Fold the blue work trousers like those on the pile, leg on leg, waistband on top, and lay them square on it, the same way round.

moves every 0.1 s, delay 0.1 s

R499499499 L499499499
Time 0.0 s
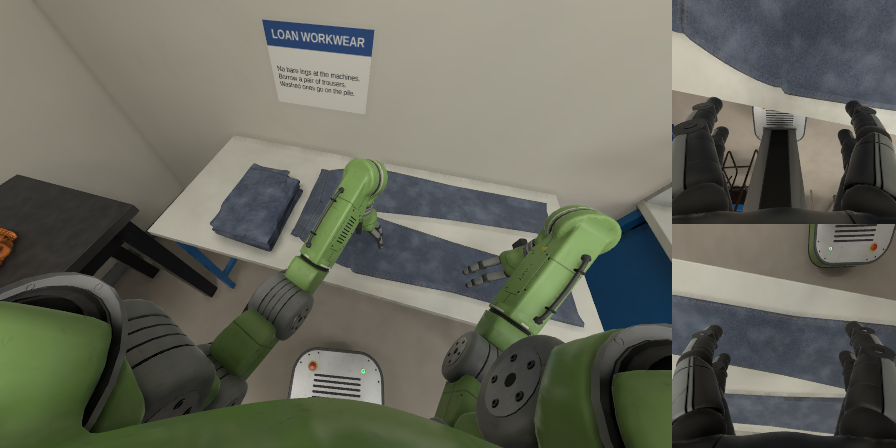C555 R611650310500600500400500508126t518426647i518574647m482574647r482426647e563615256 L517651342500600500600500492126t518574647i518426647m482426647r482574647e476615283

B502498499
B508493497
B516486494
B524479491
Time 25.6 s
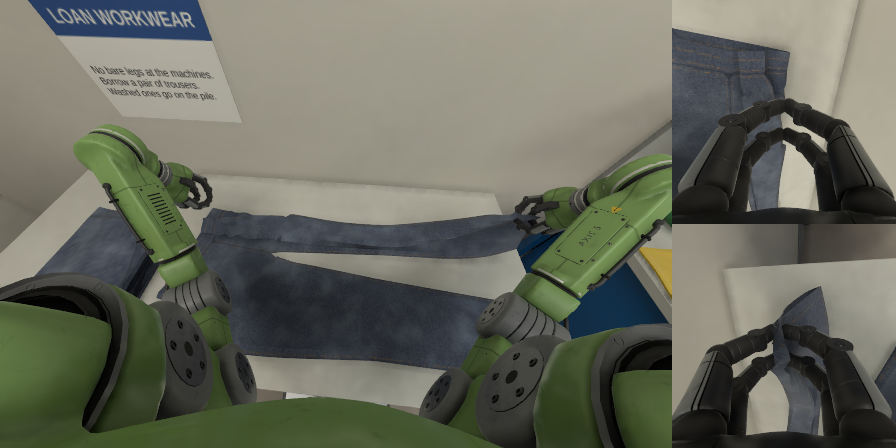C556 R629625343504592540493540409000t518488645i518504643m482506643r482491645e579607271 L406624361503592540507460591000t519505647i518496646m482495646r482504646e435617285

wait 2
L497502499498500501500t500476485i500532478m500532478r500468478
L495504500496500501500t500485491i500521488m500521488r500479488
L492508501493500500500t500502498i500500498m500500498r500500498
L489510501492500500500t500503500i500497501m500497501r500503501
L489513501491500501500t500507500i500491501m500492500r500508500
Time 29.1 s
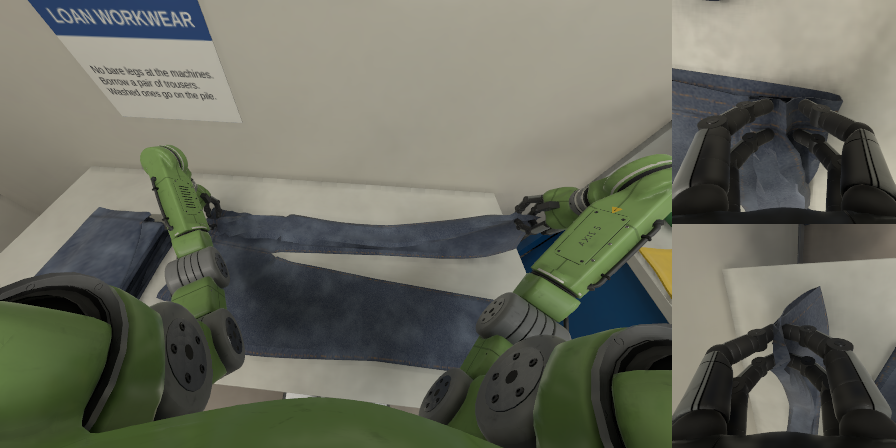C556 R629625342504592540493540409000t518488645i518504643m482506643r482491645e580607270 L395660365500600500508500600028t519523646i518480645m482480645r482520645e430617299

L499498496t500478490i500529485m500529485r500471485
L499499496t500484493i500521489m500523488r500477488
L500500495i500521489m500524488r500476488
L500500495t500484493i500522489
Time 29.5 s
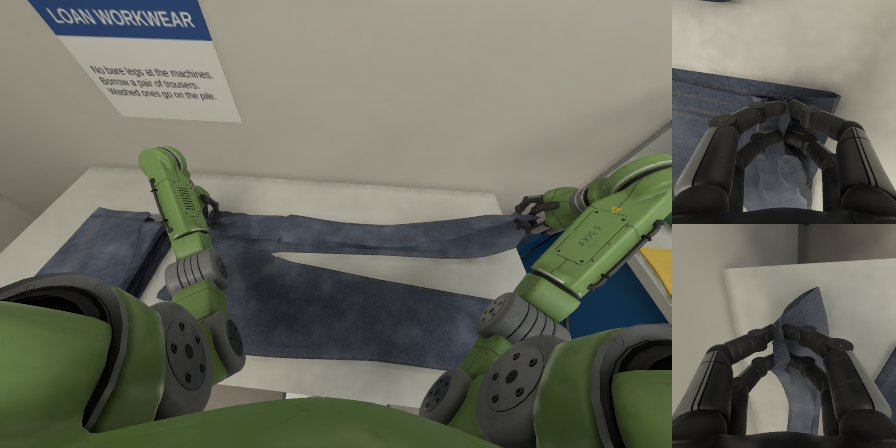C556 R629625342504592540493540409000t518488645i518504643m482506643r482491645e579607271 L394660364499600500508500600000t519509642i518494641m482492641r482508641e430617298

L500499496t500483491i500523487m500526486r500474486
L500499496t500482491i500524487
L500499496i500524486m500527485r500473485
L499499496t499481490m500527484
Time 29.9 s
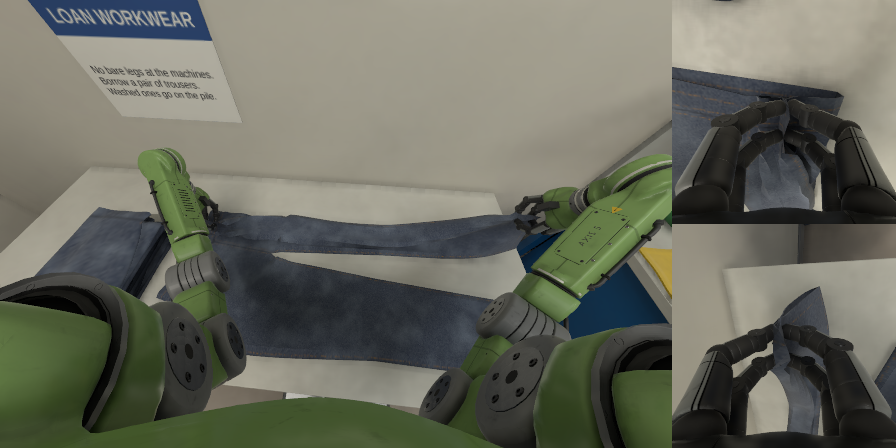C556 R629625342504592540493540409000t518488645i518504643m482506643r482491645e579607271 L395660363499600500508500600000t519509644i518495642m482492643r482508643e430618297

Li500524486m500528484r500472484
hold
Lt500481490
Li500525485m500529483r500471483
Lt500480489
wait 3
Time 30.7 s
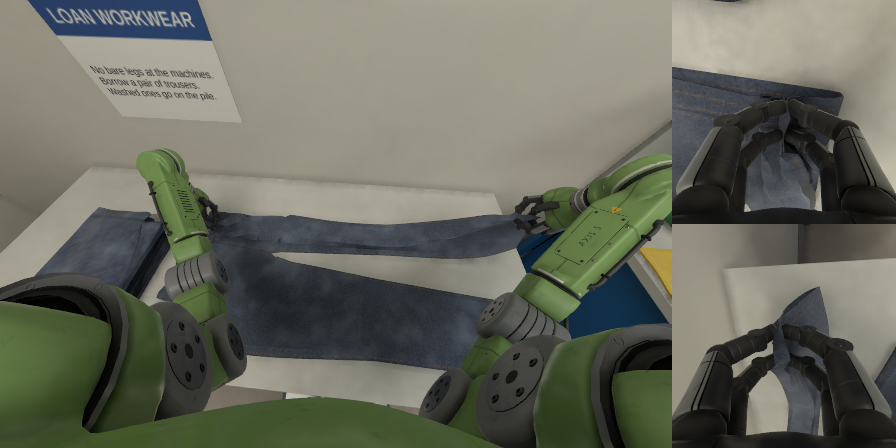C556 R629625342504592540493540409000t518488645i518504643m482506643r482491645e579607271 L394660362499600500508500600000t518509645i518496643m482492644r482508644e430618297

Li500525484
L500500498t500479488
L500500498m500530482
hold
Lr500470482
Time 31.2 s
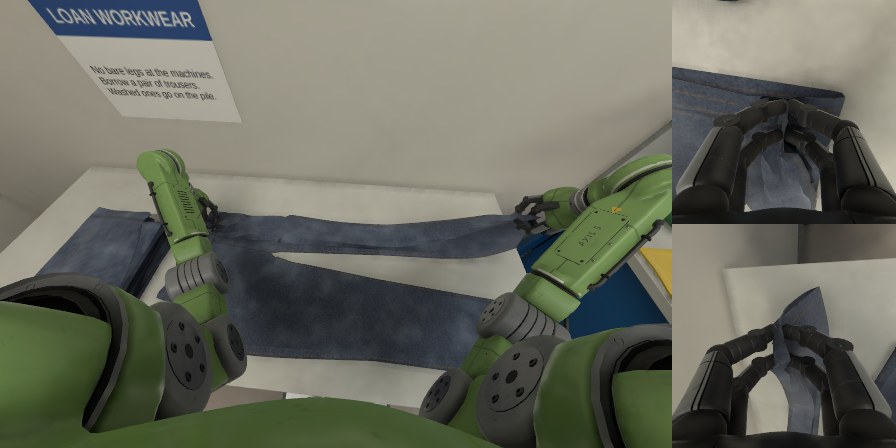C556 R629625342504592540493540409000t518488645i518504643m482506643r482491645e579607271 L394660362499600500508500600000t519509645i518495643m482492644r482508644e430618296

hold
Li500526484
hold
hold
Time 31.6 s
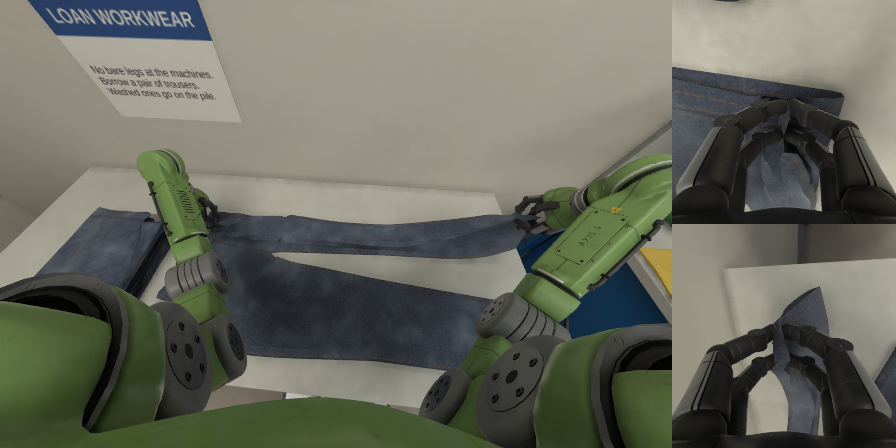C556 R629625342504592540493540409000t518488645i518504643m482506643r482491645e579607271 L394660362499600500508500600000t519509645i518496643m482492644r482508644e430618296

hold
hold
hold
hold
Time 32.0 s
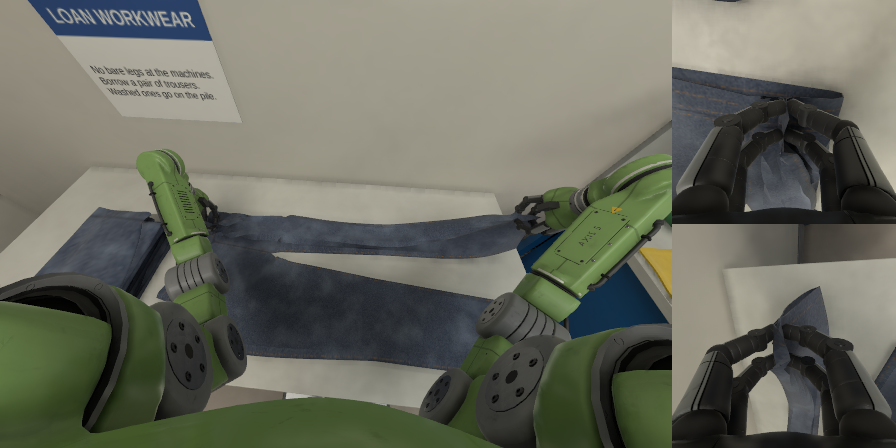C556 R629625342504592540493540409000t518488645i518504643m482506643r482491645e579607271 L394660362500600500508500600000t519509645i518496643m482492644r482508644e430618296

hold
hold
hold
hold
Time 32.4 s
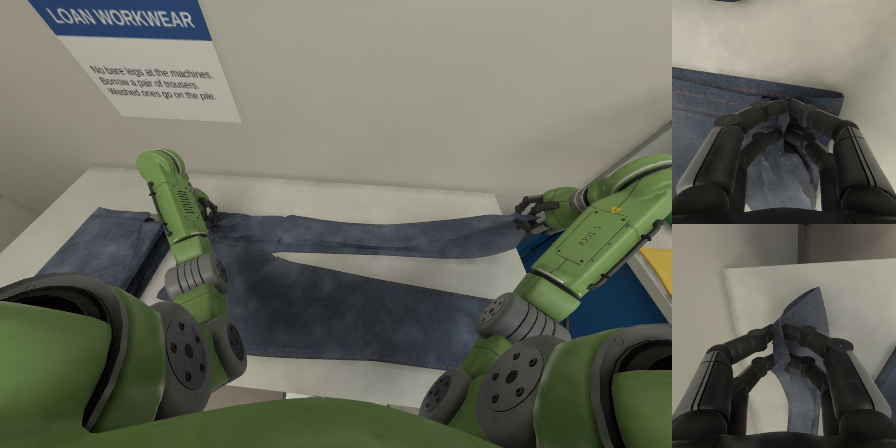C556 R629625343504592540493540409000t518488645i518504643m482506643r482491645e579607271 L394660362499600500508500600000t519509645i518496643m482492644r482508644e430618296

hold
R499499499 L499495499501500500500
L498491500
R498499498500500501500e501503502 L497486500502500500500
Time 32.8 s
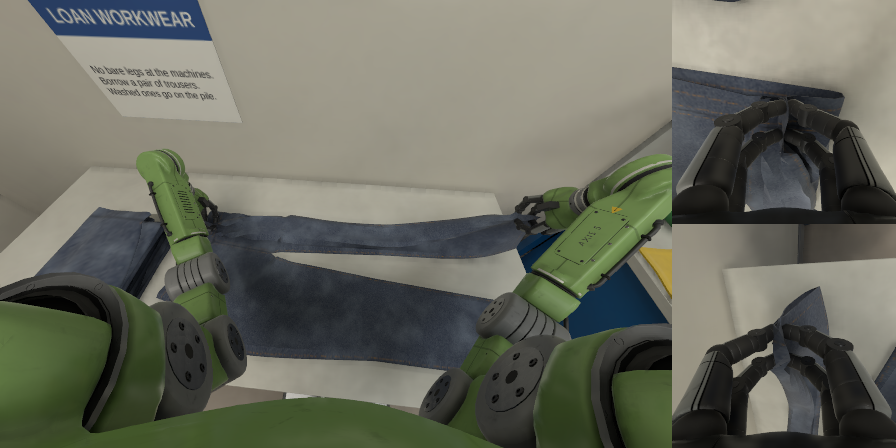C556 R629625342504592540493540409000t518488645i518504643m482506643r482491645e579607270 L394660362500600501508499600000t519509645i518496643m482492644r482508644e430618296

R497499498e502504502 L497482500503500500500
R497500498e501504502 L496480500504500499500
R498499498 L496480500504500499500
R497500498 L495481499503500500500
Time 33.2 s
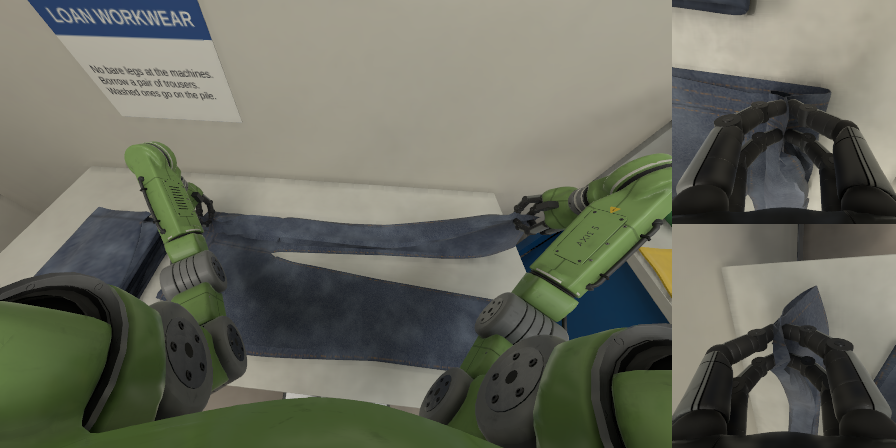C556 R628625342503592540492540409000t518488645i518504643m482506643r482491645e579608271 L393653362500600505508495600000t519509644i518496643m482492644r482508644e429615296

Re499501500 L495481499503500500500e497488499
R498499498499500501500 L495480499504500499500
R498499498 L495481499505500499500
R498500498 L495481498506500499500
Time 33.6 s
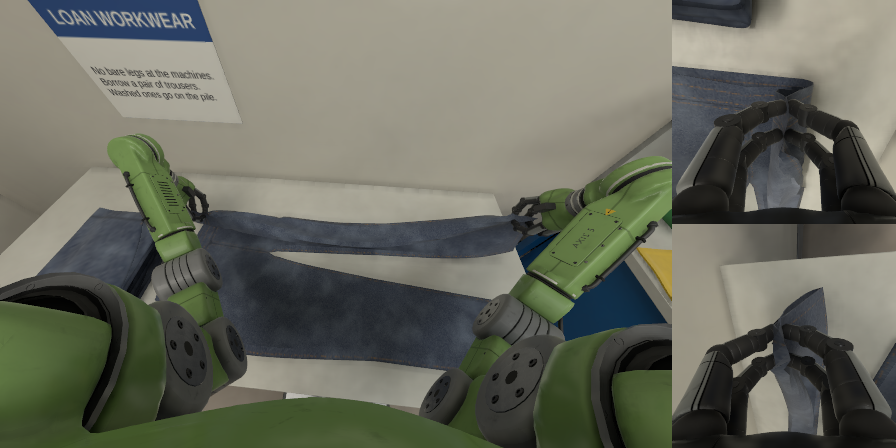C556 R627626342503592539492539408000t518488645i518504643m482506643r482491645e579609271 L391646363501600510508490599000t519509644i518496643m482492644r482508644e428612295

R498499498 L495481498507500499500
L494480497508500500500
R499499498 L494481496508500500500
R499499498499500500500 L493481496508500499500
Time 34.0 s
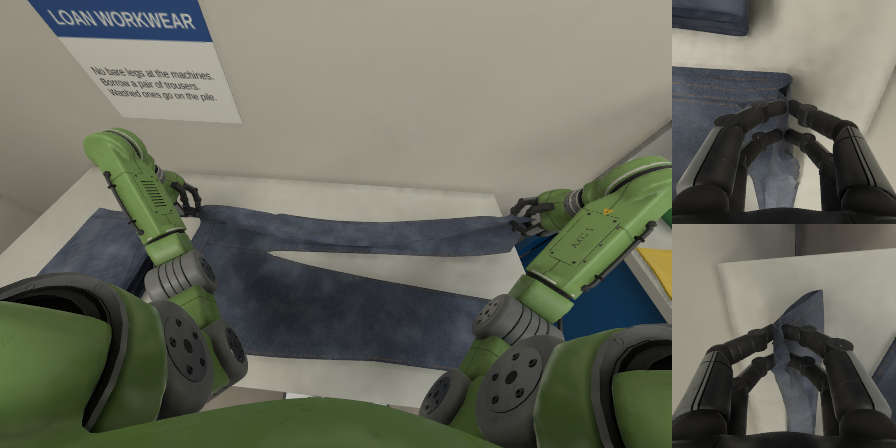C556 R626626342503592539492539408000t518488645i518504643m482506643r482491645e579609270 L389638363502598519508481598000t519509644i518496643m482492644r482508644e427611293

R499499498 L493481496509500499500
R499499498 L493481495509500499500
R499500498 L493482495508500499500
R499499498 L494484496506500499500
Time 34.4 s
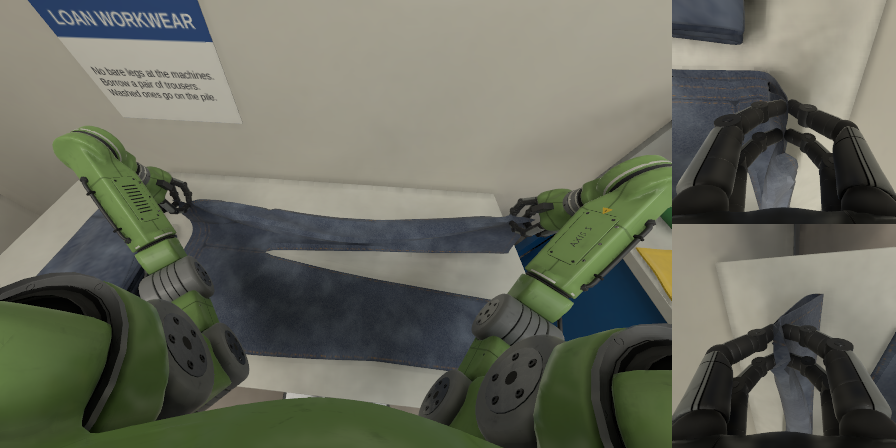C556 R626626341503593537492538408000t518488645i518504643m482506643r482491645e578609270 L386630361503595532508468594000t519509644i518496643m482492644r482508644e424612289

L495488496505500500500
hold
hold
hold
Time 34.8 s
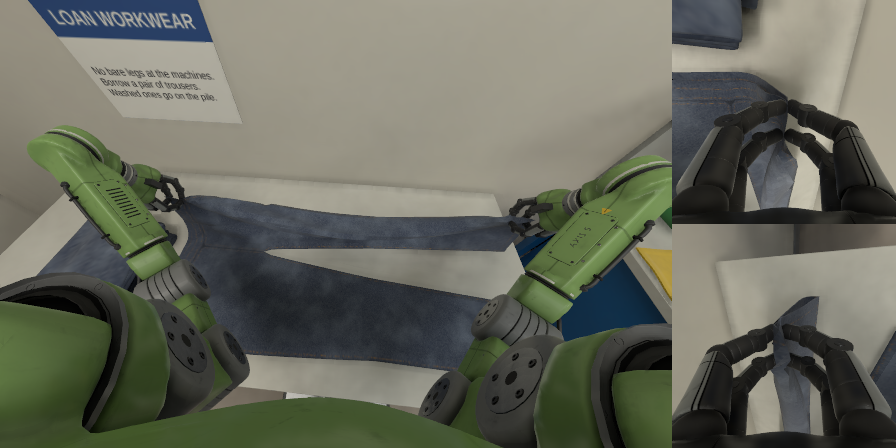C556 R625626341503593538492538408000t518488645i518504643m482506643r482491645e578609270 L385627361503593537508463592000t519508644i518496643m482492644r482508644e424612289

Li500526483
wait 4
B494500500
B482500500
B466500500
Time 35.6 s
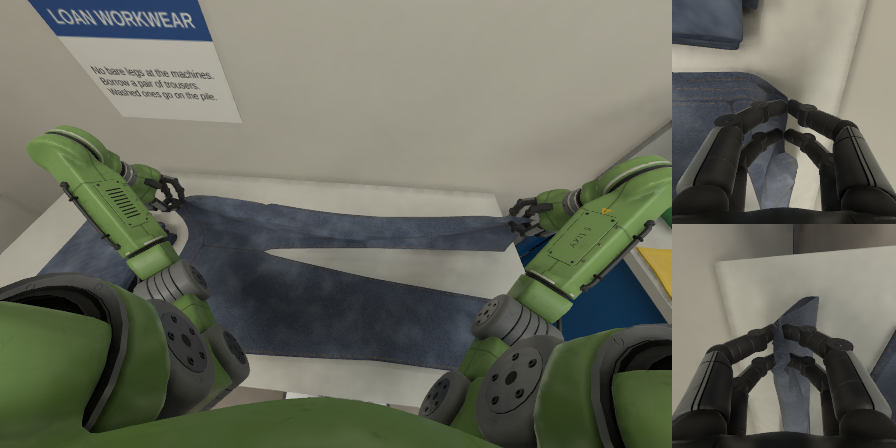C556 R625626341503593537492537408000t518488645i518504643m482506643r482491645e578608270 L385627360503593537508463593000t519508644i518496643m482492644r482508644e424612288

L499495493 B452500500
B443500499
R500497494 B442500499
B446500500
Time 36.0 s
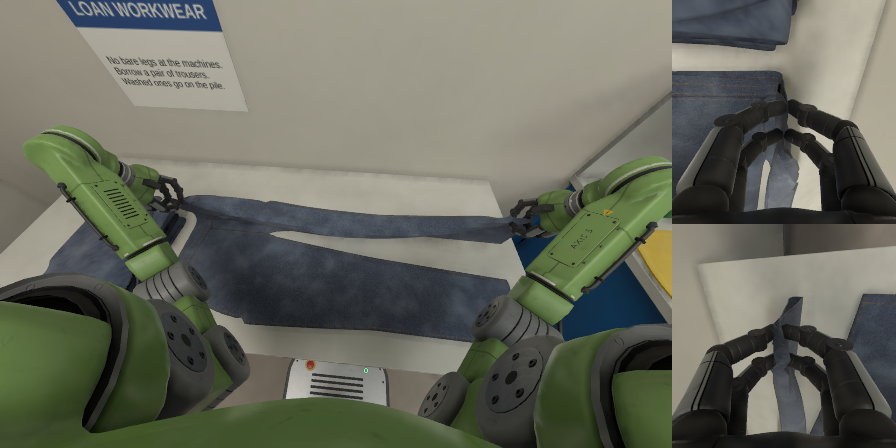C556 R625626340503593538492538408000t518488645i518504643m482506643r482491645e578609273 L385626360503593538508462592000t519508644i518496643m482492644r482508644e424612291

B457500500
B471500500
B488500500
hold
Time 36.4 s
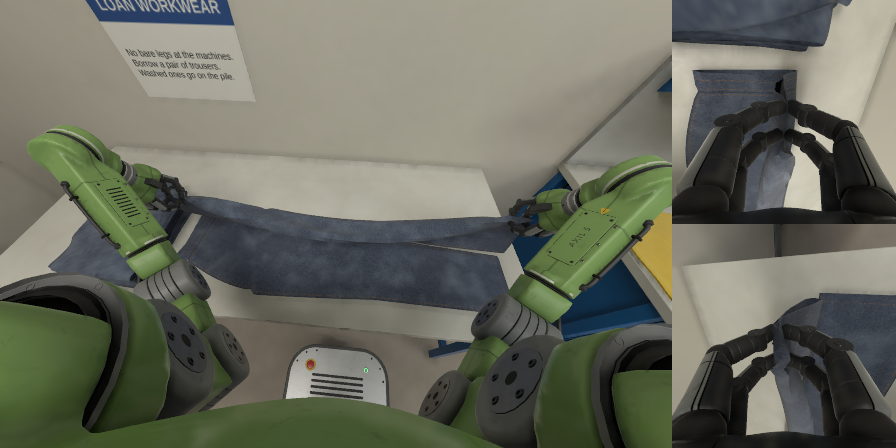C555 R625626342503592538492538408000t518488645i518504643m482506643r482491645e579609273 L385626362503593538508462592000t519508644i518496643m482492644r482508644e424612292

hold
hold
hold
hold
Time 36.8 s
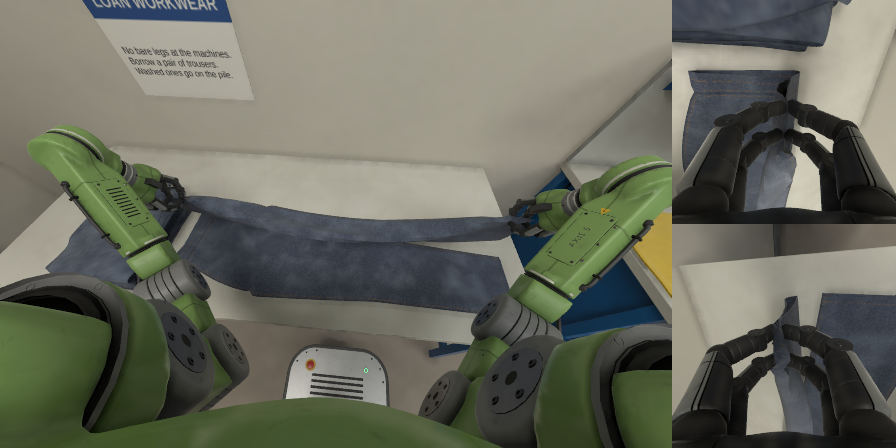C556 R625627341503593537492537408000t518488645i518504643m482506643r482491645e578609269 L385627361503593537508463593000t519508644i518496643m482492644r482508644e424612288

hold
hold
hold
L500500500
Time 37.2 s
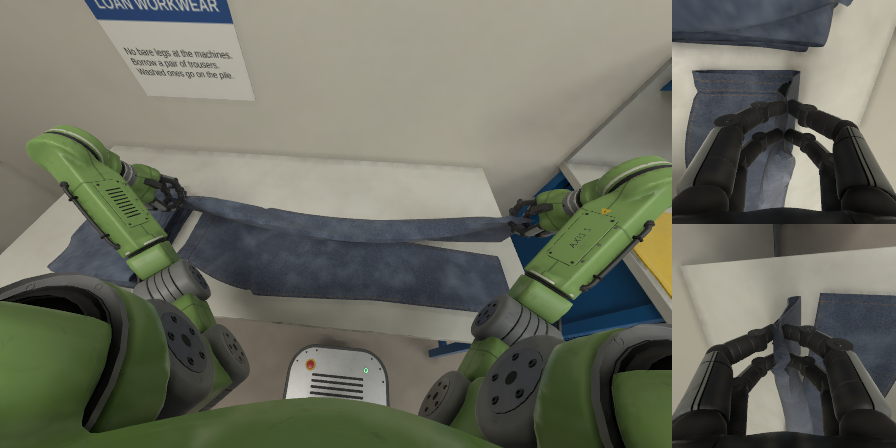C555 R625626341503593538492538408000t518488645i518504643m482506643r482491645e578609271 L385626361503593537508463592000t519508644i518496643m482492644r482508644e424612289

hold
hold
hold
hold
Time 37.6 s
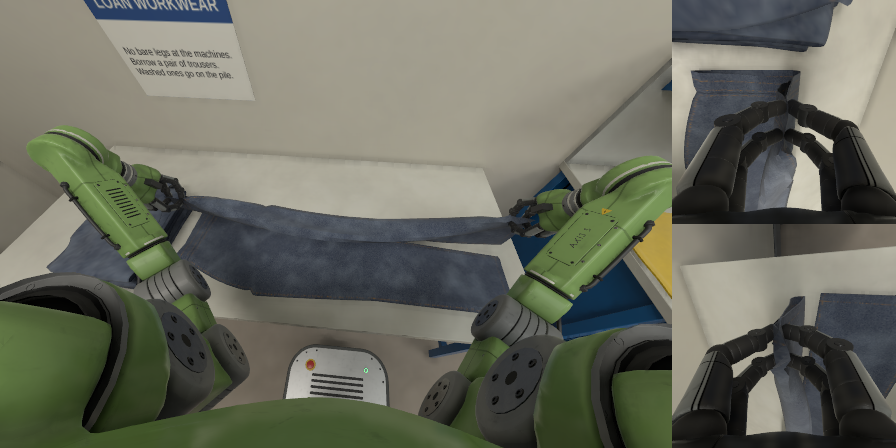C556 R625626341503593538492538408000t518488645i518504643m482506643r482491645e578609270 L385627361503593537508463592000t519508644i518496643m482492644r482508644e424612289

hold
hold
hold
hold
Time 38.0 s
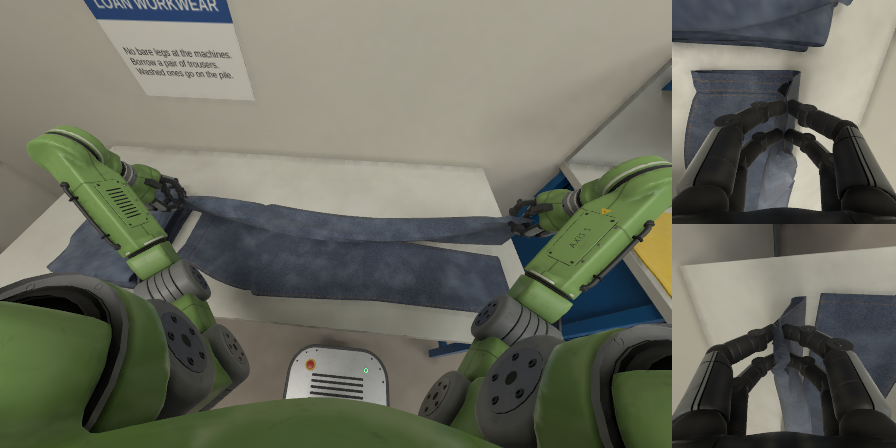C556 R625626341503593537492538408000t518488645i518504643m482506643r482491645e578609270 L385627361503593537508463592000t519508644i518496643m482492644r482508644e424612288

hold
hold
hold
hold
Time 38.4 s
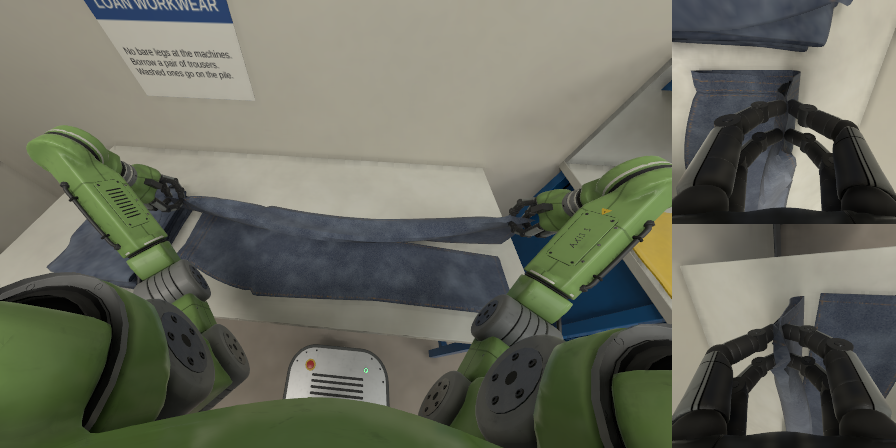C556 R625626341503593538492538408000t518488645i518504643m482506643r482491645e578609270 L385627361503593537508463592000t519508644i518496643m482492644r482508644e424612289

hold
hold
hold
hold
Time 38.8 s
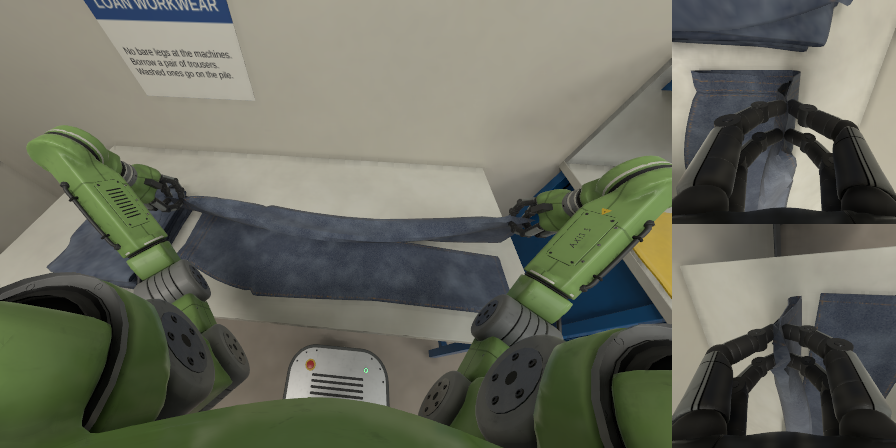C556 R625626341503593538492538408000t518488645i518504643m482506643r482491645e578609270 L385627361503593537508463592000t519508644i518496643m482492644r482508644e424612289

hold
hold
hold
hold
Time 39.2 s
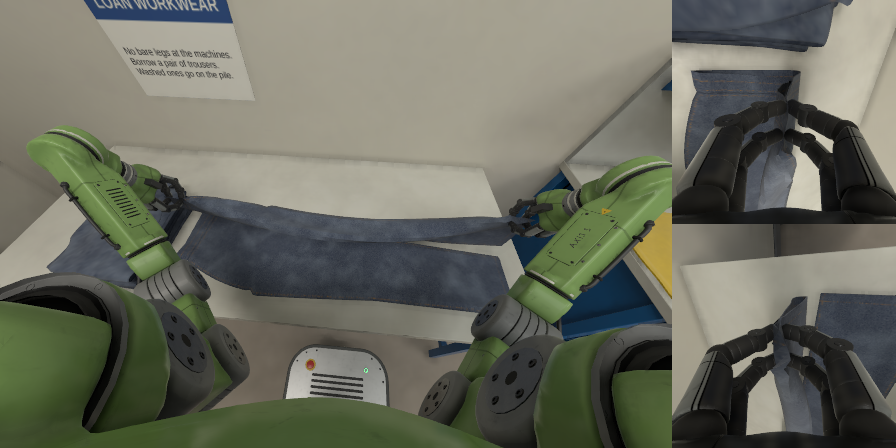C556 R625626341503593538492538408000t518488645i518504643m482506643r482491645e578609270 L385627361503593537508463592000t519508644i518496643m482492644r482508644e424612289

hold
hold
hold
R500502497501500500500 L500502496501500500500
R500506494502500500500 L499507492502500500500
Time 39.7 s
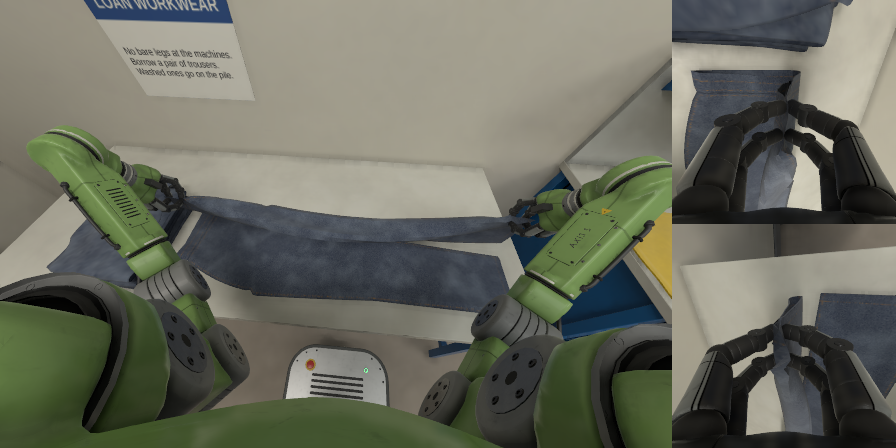C556 R625626341503593538492538408000t518488645i518504643m482506643r482491645e578609270 L385627361503593537508463592000t519508644i518496643m482492644r482508644e424612289

R500511491503500500500 L498512488503500499500
R500513489504500499500 L497515486504500499500
R499515488505500499500 L497517485505500499500
R499516487505500499500 L498518485505500500500
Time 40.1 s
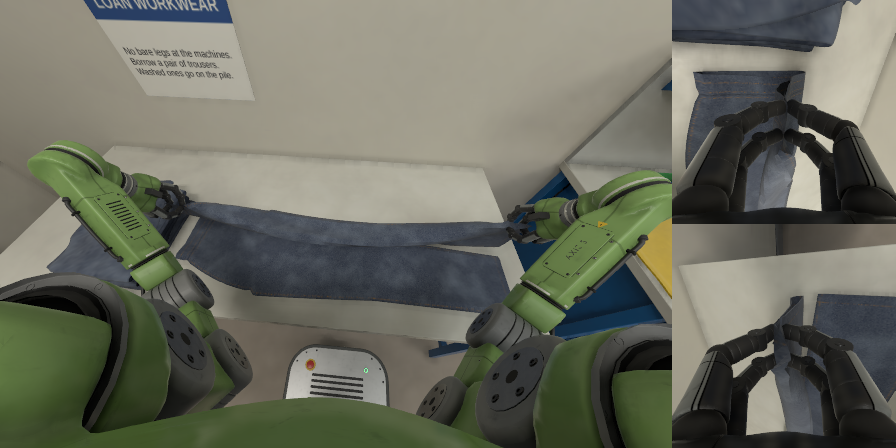C556 R625630338503591541492541409000t518488645i518504643m482506643r482491645e576613267 L384631357504591541508459591000t519508644i518496643m482492644r482508644e425617284

R500516487504500499500 L498517486504499500500
R500515487504500500500 L498516488504500499500
R500516486503500500500 L498515489504500499500
R499516485503500500500t501522488 L498514489503500500500
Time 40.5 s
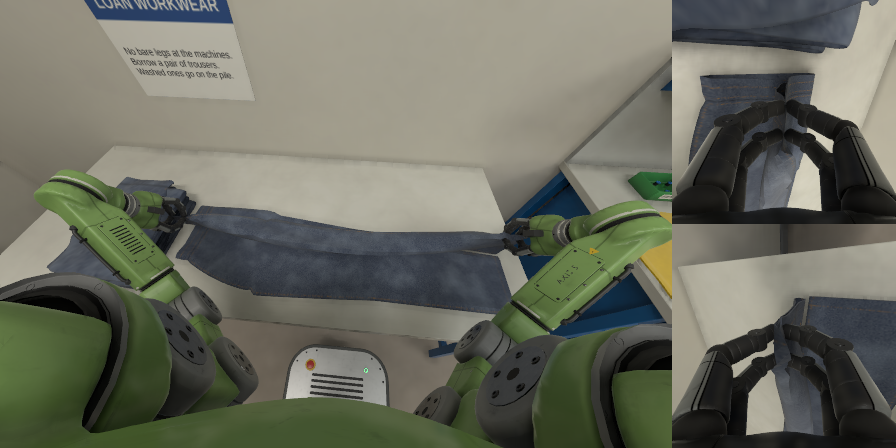C555 R625637334504588547493547412000t518488645i518504643m482506643r482490645e572620261 L384638352504589546507454588000t519508644i518495643m482492644r482508644e427625278

R499516484 L498514489502500500500
R499515483502500500500 L498513490502500500500
R499515483503500500500 L498513491503500500500
R499515483503500500500 L498513491
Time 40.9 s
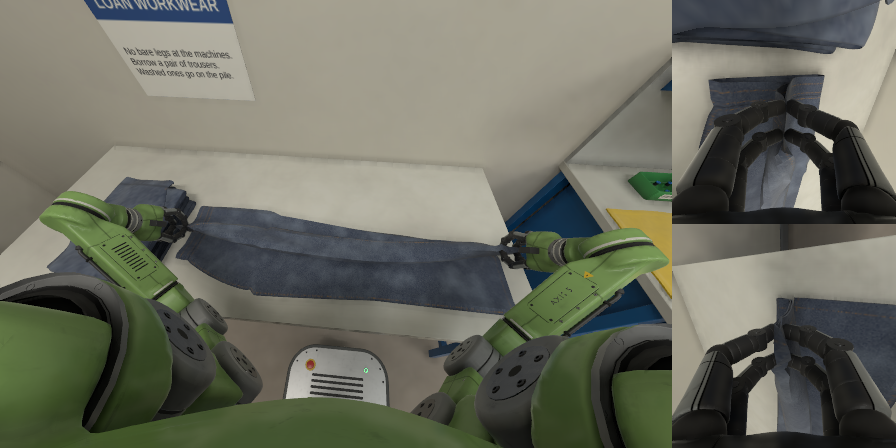C555 R624644328504587549493550413000t518488645i518504643m482506643r482490645e567625255 L383644348504587549507450586000t519508644i518495643m482492644r482508644e430629274

R499515483502500500500 L498513491502500500500
R499514483502500499500 L498513492502500500500
R499514483 L499513493
R498514483 L499513493
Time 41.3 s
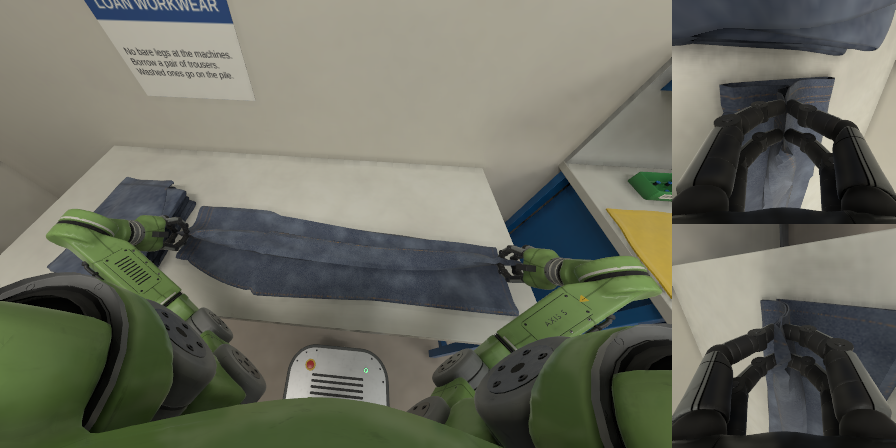C555 R624650321504585552493553415000t518488645i518504643m482506643r482490645e562628250 L382650345504585552507448585000t519508644i518495643m482492644r482508644e432633270

R499514483e491508493 L499513493e503502497
R499513483 L499513493e505505494
R499513482 L499513493
R498512482 L499512494
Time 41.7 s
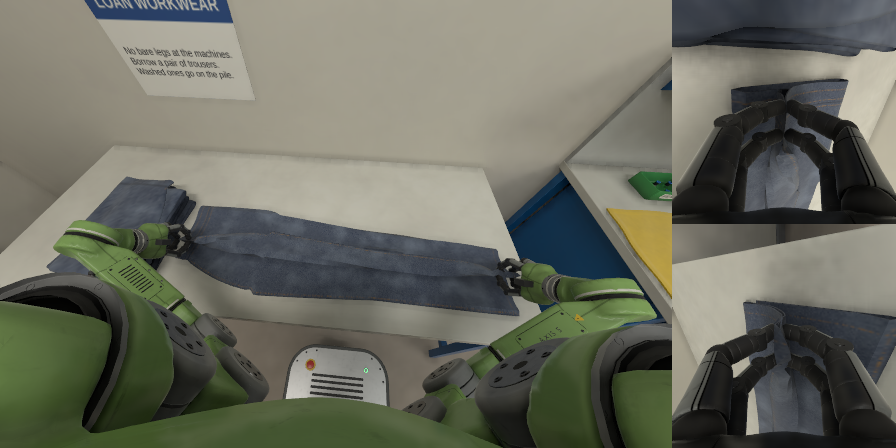C555 R623655315505585553493553416000t518488645i518504643m482506643r482490645e558631247 L382655343504585552508448585000t519508644i518495643m482492644r482508644e435634268

R498510485 L499509495
R499507489 L500508496
R500504494
hold
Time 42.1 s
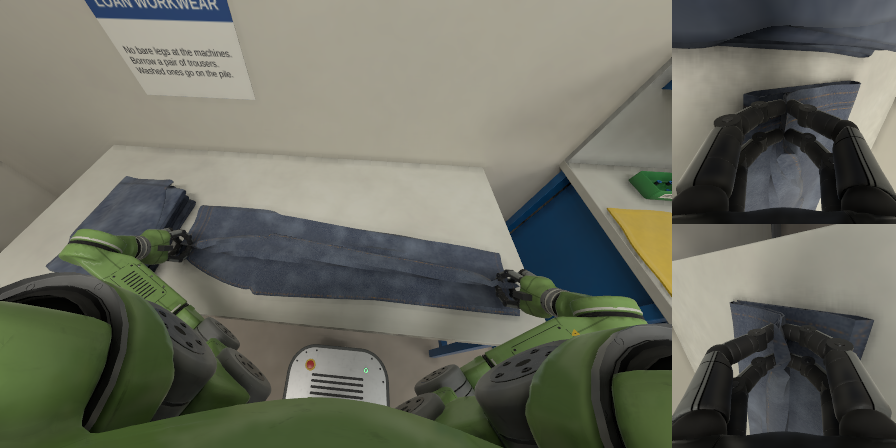C555 R623659309505585553493553416000t518488645i518504643m482506643r482490645e555633245 L381659341504585552508447585000t519508644i518495643m482492644r482508644e436635266

R501500499
hold
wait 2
R501500500
hold
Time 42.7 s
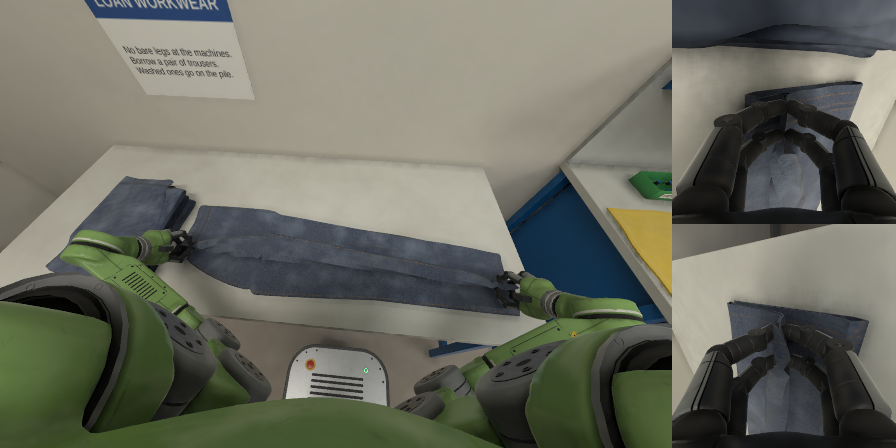C555 R623660308505585553493553415000t518488645i518504643m482506643r482490645e554634245 L381660341504585552508447585000t519508644i518495643m482492644r482508644e436636266

hold
R501500499
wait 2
Lt500483491i500522487m500526485r500473485
Lt500486493i500519489m500523488r500477488
L500499498t500488494i500517491m500520490r500479489
L500499497t500496498i500505497m500508496r500491496
L500498495t500506502i500492502m500494501r500505501
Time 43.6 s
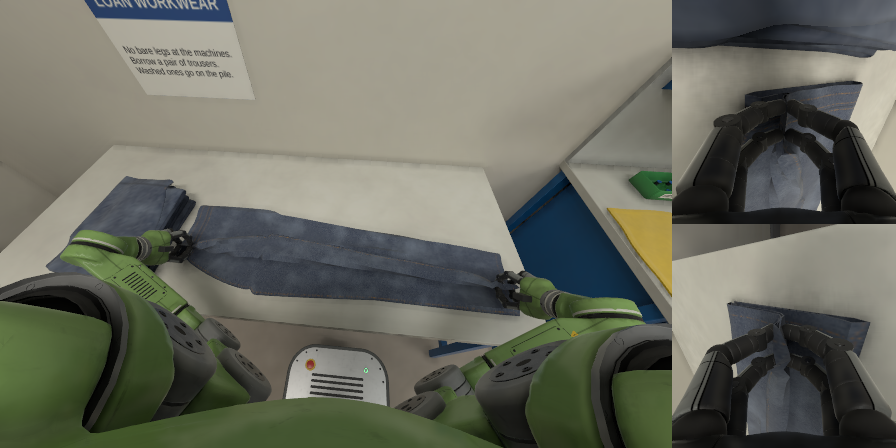C555 R623660309505585553493553415000t518488645i518504643m482506643r482490645e555634245 L381660341504585552507447585000t519508644i518495644m482492644r482509645e436636266

L500496494t500515502i500481503m500484502r500515502
L499493489499500500500t500510502i500487503m500489502r500511502
L499488482497500500500t500511501i500486502m500487502r500512502
L500484479495500500500t500502500i500496500m500496500r500504500
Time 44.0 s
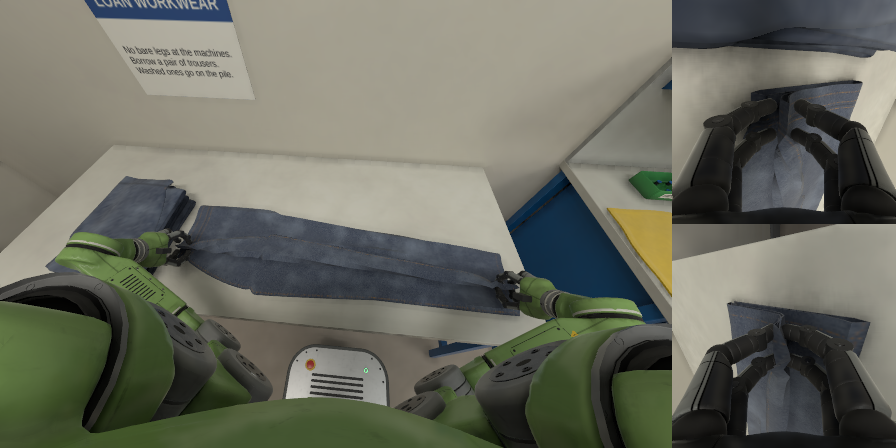C555 R623660309505585553493553415000t518488645i518504643m482506643r482490645e555634245 L381658338504585552507448585022t519520646i518482646m482482646r482518646e436635265

L501482483495500500500t500506500i500493500m500493500r500507500
L503483490494500500500t500503500i500497500m500496500r500504500
L506484496493500500500t500507500i500493500m500492500r500508500
L510484499492500500500t500504500i500496500m500496500r500504500
